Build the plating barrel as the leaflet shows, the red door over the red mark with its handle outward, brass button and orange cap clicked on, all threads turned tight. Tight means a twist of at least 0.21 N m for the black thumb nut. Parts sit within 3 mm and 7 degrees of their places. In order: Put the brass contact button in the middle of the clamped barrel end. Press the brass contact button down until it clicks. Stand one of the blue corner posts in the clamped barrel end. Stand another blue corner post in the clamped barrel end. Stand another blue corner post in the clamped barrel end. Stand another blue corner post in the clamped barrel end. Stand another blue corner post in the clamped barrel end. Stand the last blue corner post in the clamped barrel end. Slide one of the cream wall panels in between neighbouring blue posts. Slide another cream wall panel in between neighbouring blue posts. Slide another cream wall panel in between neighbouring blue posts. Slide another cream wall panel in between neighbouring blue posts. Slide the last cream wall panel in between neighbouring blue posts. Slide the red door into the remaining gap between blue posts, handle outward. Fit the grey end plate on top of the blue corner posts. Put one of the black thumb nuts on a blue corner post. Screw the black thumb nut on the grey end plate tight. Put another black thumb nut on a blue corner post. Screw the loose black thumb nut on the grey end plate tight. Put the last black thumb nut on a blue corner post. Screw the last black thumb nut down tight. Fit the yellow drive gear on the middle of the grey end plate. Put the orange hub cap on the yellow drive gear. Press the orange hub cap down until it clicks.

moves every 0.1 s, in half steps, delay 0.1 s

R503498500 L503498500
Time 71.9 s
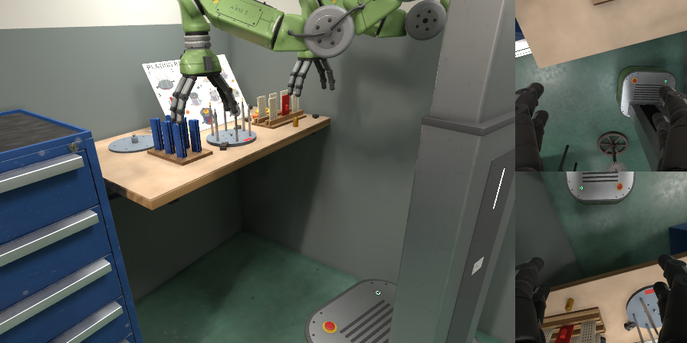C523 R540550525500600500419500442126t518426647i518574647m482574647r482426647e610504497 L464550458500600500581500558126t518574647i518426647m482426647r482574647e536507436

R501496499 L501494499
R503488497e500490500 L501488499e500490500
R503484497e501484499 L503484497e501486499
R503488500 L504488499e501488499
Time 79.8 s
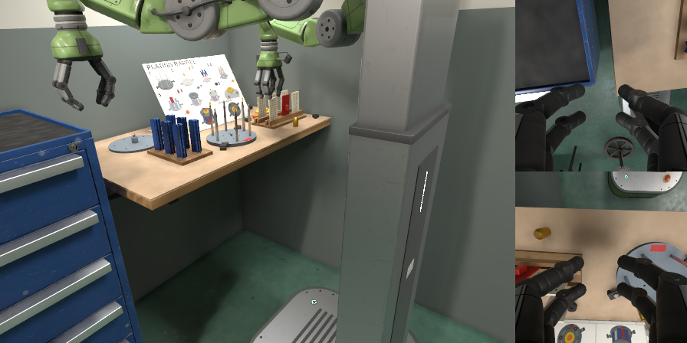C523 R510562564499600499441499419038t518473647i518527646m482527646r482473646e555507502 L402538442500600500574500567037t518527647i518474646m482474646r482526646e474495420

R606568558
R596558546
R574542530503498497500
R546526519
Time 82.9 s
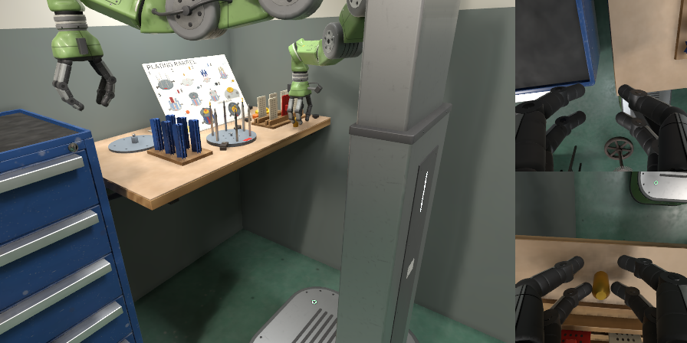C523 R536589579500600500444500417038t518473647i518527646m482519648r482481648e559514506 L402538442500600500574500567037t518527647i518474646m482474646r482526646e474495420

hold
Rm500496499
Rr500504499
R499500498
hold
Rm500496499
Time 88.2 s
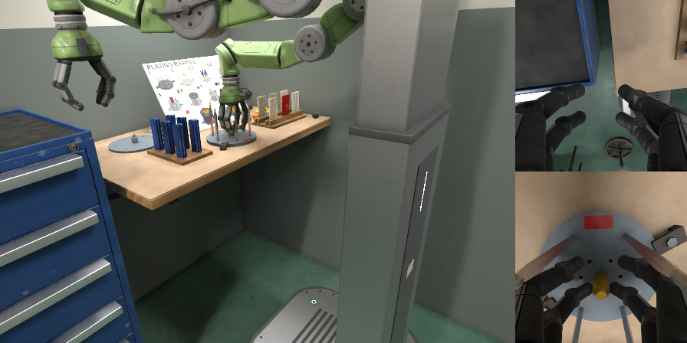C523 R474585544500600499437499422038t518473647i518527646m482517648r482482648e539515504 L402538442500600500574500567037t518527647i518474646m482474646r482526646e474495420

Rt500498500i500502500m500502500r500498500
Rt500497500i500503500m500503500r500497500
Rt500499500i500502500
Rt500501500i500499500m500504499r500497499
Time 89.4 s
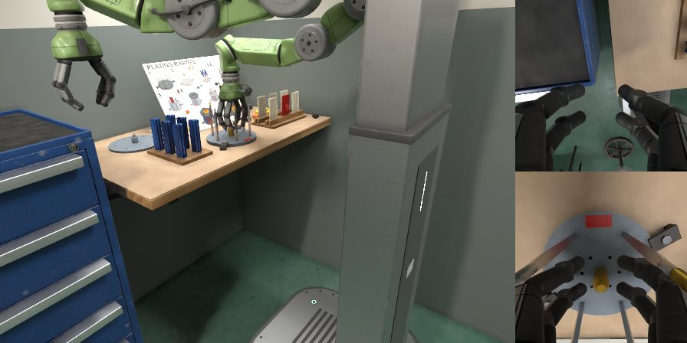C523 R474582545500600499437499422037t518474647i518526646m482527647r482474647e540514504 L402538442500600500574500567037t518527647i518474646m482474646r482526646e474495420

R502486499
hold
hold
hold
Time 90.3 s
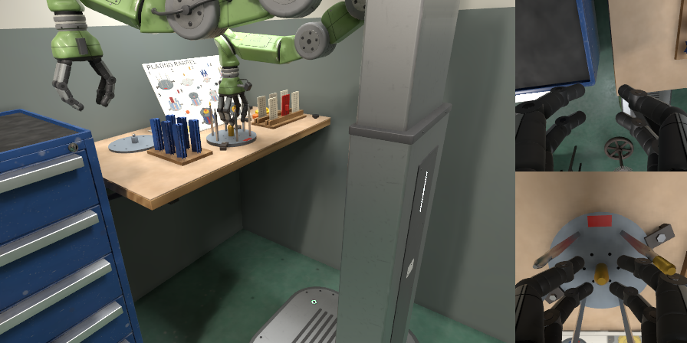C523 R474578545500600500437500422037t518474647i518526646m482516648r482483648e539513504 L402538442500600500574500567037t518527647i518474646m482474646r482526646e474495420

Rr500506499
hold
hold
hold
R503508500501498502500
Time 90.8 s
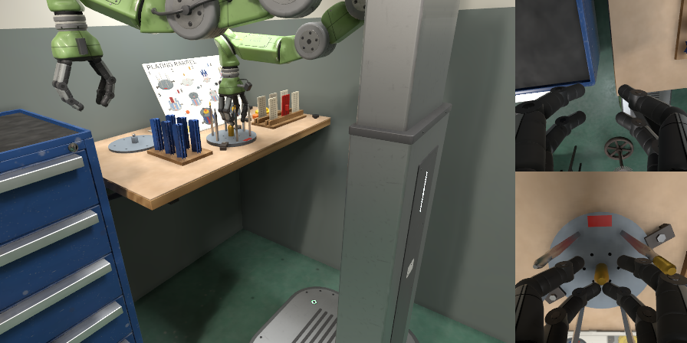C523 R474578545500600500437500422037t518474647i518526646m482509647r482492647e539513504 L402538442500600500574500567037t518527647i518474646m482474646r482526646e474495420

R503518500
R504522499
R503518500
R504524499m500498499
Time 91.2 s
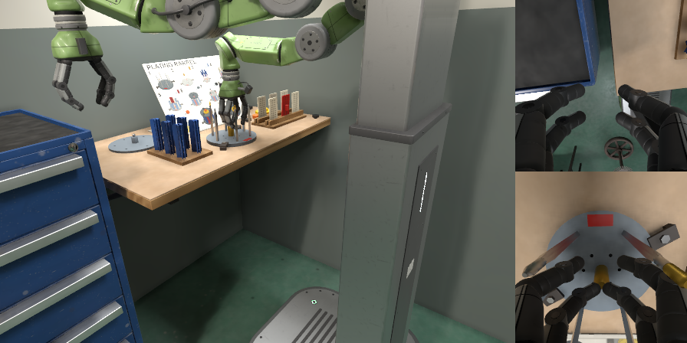C523 R474581545499600501438500422037t518474647i518526646m482509647r482491647e540514504 L402538442500600500574500567037t518527647i518474646m482474646r482526646e474495420

R504530499m500497499r500502499
R504528499m500494498r500505499
R504518499m500489497r500510497
R507506497m500486497r500514497
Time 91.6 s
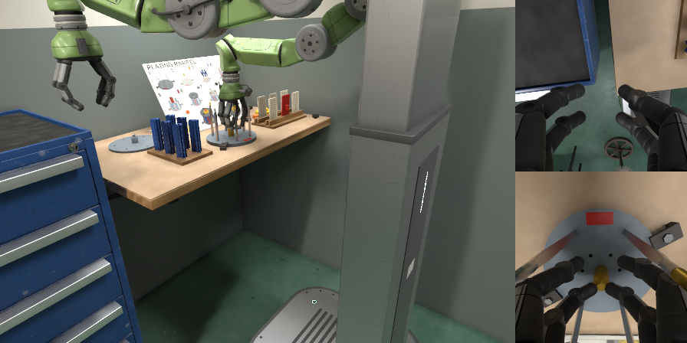C523 R473582545498600502438500422037t518474647i518526646m482512647r482487647e540515504 L402538442500600500574500567037t518527647i518474646m482474646r482526646e474495420

R507492497
R506482498e498486501 Le500502500
R504476499497500500500
R504480499m500497496r500504496
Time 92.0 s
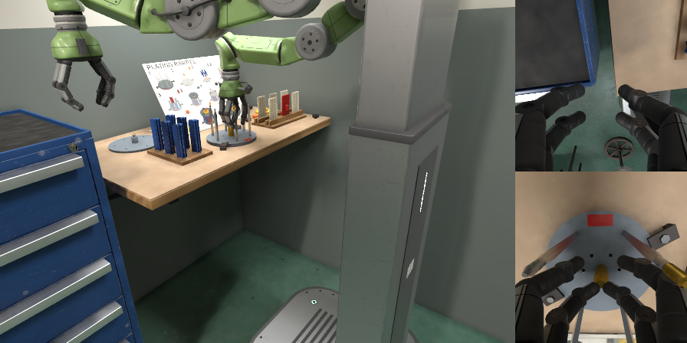C523 R474580545499600501438500422037t518474647i518526646m482506647r482493647e540514503 L402538442500600500574500567037t518527647i518474646m482474646r482526646e474495420

Rm500501498r500500498
Rm500502499r500499499
Rr500499501
Rm500500501
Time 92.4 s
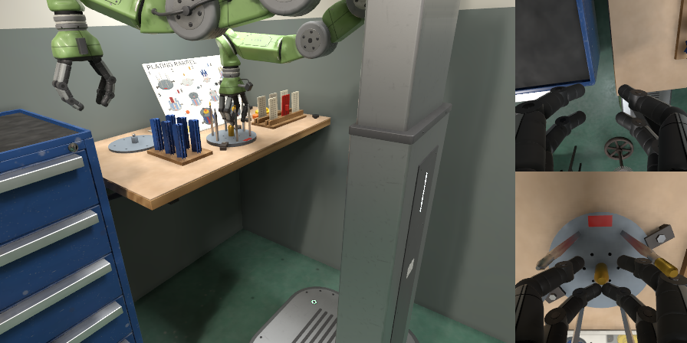C523 R474578545499600500438499422037t518474647i518526646m482508646r482493646e540513504 L402538442500600500574500567037t518527647i518474646m482474646r482526646e474495420

hold
hold
R503500500
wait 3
R502508499502500499500
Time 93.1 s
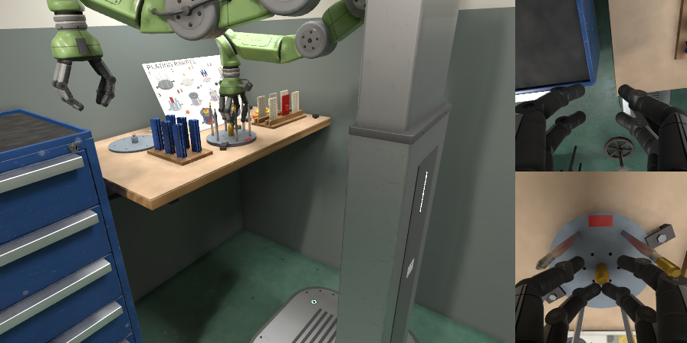C523 R474578545499600500438499422037t518474647i518526646m482508647r482492647e540513504 L402538442500600500574500567037t518527647i518474646m482474646r482526646e474495420

R500516497
R500518497
R502516499
R504522499m500502501
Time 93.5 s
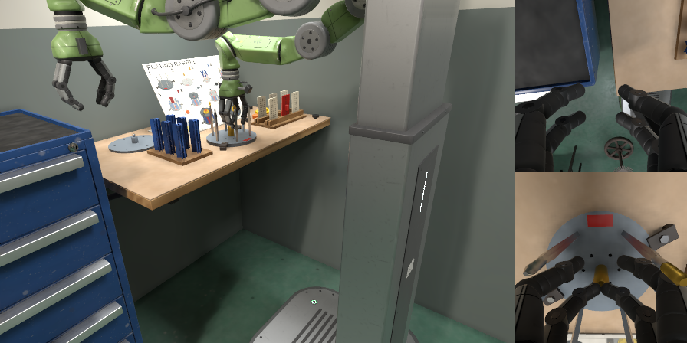C523 R474580545500600501438500422037t518474647i518526646m482507646r482492647e540513504 L402538442500600500574500567037t518527647i518474646m482474646r482526646e474495420

R506528498m500503501
R506534498m500505503r500503499
R507538499m500507504r500505499
R506536501m500505504r500508498
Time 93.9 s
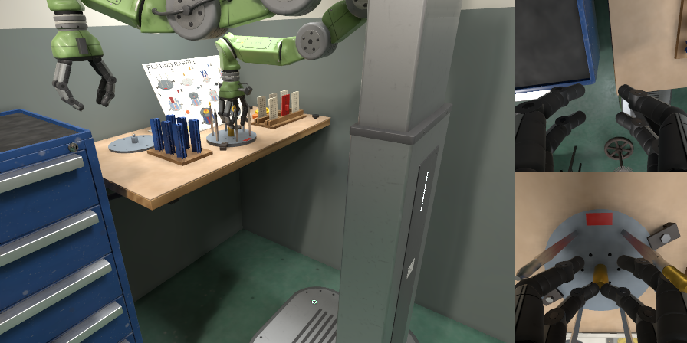C523 R474581545498600502437500422037t518474647i518526646m482506644r482489647e540514504 L403538441500600500574500567037t518527647i518474646m482474646r482526646e474495420

R506534501m500504504r500510498
R506520501
R506504501
R504490499
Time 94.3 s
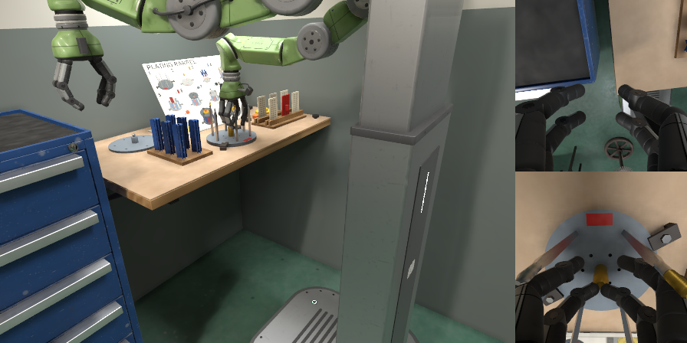C523 R474581545498600502438501422037t518474647i518526646m482507644r482490647e540514503 L403538441499600500574500567037t518527647i518474646m482474646r482526646e474495420

R503480497m500502502r500502499
R503480497r500499499
Rr500497500
Rm500499499
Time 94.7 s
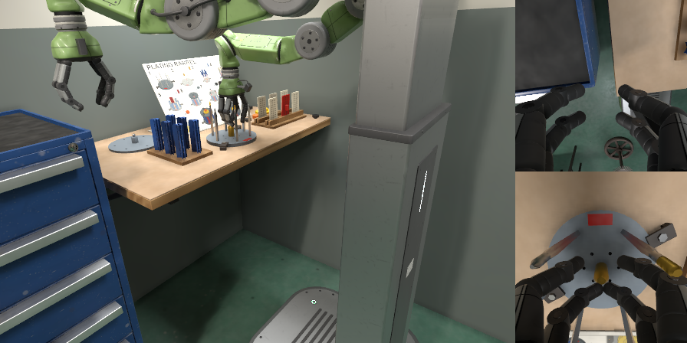C523 R474579545500600501438500422037t518474647i518526646m482510648r482494646e540513503 L402538442500600500574500567037t518527647i518474646m482474646r482526646e474495420

Rm500499499
R500500500t500503500i500497501m500514500r500484501
Ri500497500
Rt500503500i500497500m500513500
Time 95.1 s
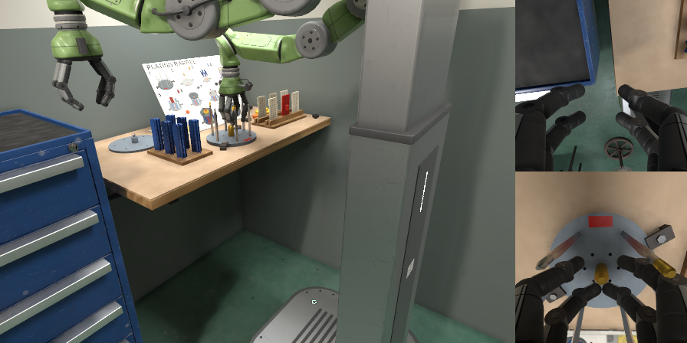C523 R474578545500600501438500422036t518474647i518526647m482510647r482490646e540513503 L402538442500600500574500567037t518527647i518474646m482474646r482526646e474495420

Rr500494500
hold
hold
hold
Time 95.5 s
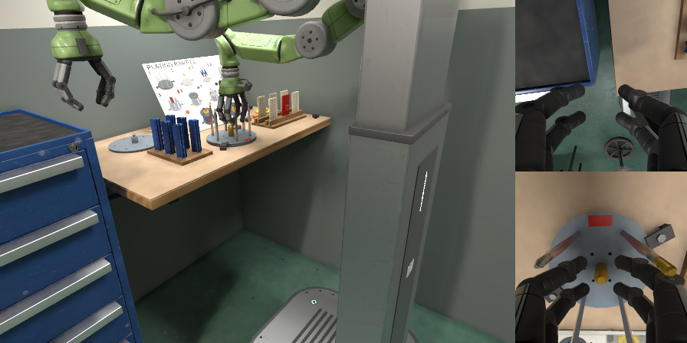C523 R474578545500600500438500422031t518477647i518523647m482523647r482477647e540513503 L402538442500600500574500567037t518527647i518474646m482474646r482526646e474495420

R503510500
R503520500
R502524499
R500524500
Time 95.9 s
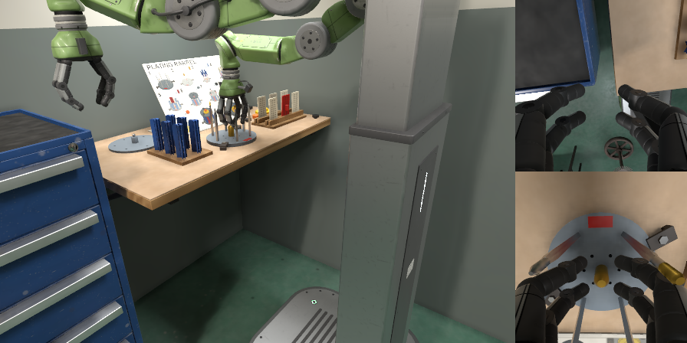C523 R474580545500600500438500422030t518477647i518523647m482523647r482477647e540513503 L402538442500600500574500567037t518527647i518474646m482474646r482526646e474495420

R502526499499500498500
R503524500
R503514500
R502504499
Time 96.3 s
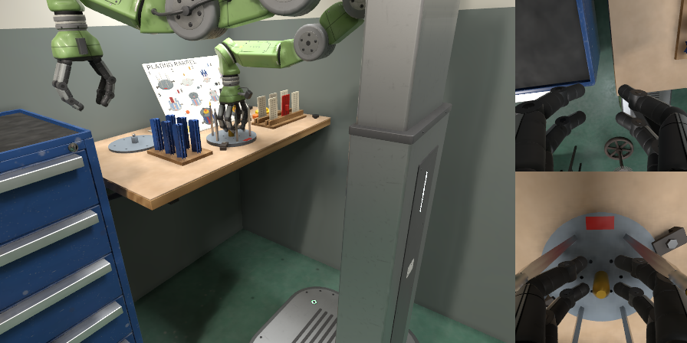C523 R474586545501600500438500422030t518477647i518523647m482523647r482477647e539514504 L402538442500600500574500567037t518527647i518474646m482474646r482526646e474495420

hold
hold
Rm500498501r500502501
hold
hold
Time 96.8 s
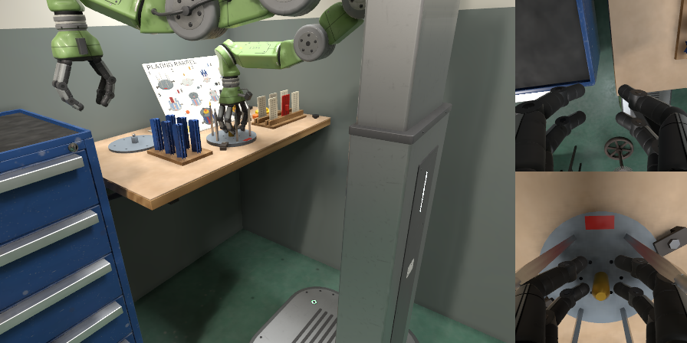C523 R474586545501600500438500422030t518477647i518523647m482523647r482477647e539515504 L402538442500600500574500567037t518527647i518474646m482474646r482526646e474495420

Rr500502500
Rm500498500r500503500
Rm500498500
Rm500498500r500503500
Rm500498500r500503500
Rm500498500
Rm500497500r500504499
Rr500504499
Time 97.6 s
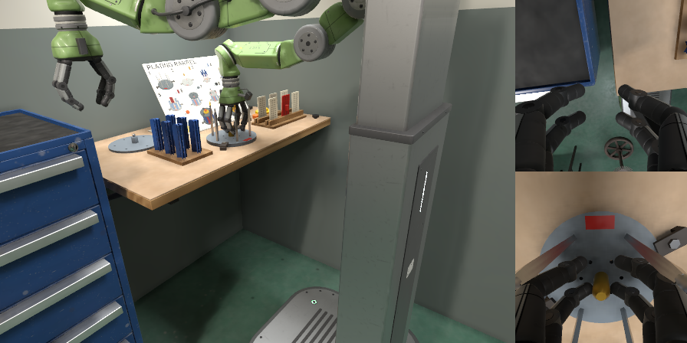C523 R474586545501600500438500422030t518477647i518523647m482518648r482482648e539515504 L402538442500600500574500567037t518527647i518474646m482474646r482526646e474495420

Rm500497500
Rm500497499
R502496499
R502492499
hold
R503494500
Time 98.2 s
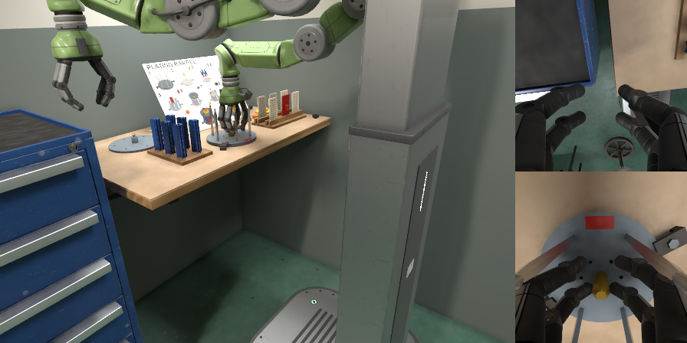C523 R474586545501600500438500422030t518477647i518523647m482517648r482482648e539515504 L402538442500600500574500567037t518527647i518474646m482474646r482526646e474495420

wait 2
R502498499m500498499r500503499
Rm500499500r500501500
Rt500499500i500501500m500501500r500499500
Rt500498500i500502500m500502500r500498500
Rt500497500i500503500m500502500r500498500
Rt500497500i500503500m500503500r500497500
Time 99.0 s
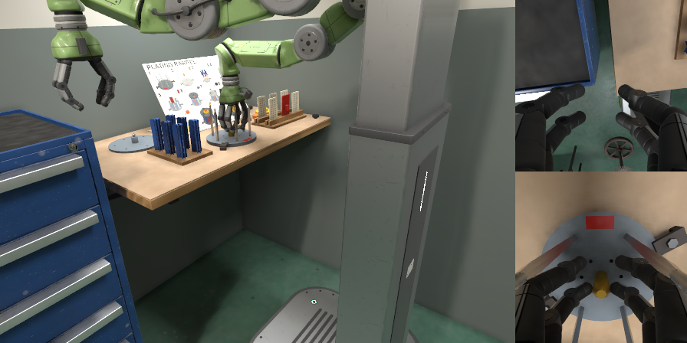C523 R474585545501600500438500422033t518476647i518524647m482519648r482481648e539514504 L402538442500600500574500567037t518527647i518474646m482474646r482526646e474495420

Rt500496500i500504500m500507499r500493499
Rt500499500i500502500m500507499r500493499
Rt500501500i500499500r500495499
Rr500498499
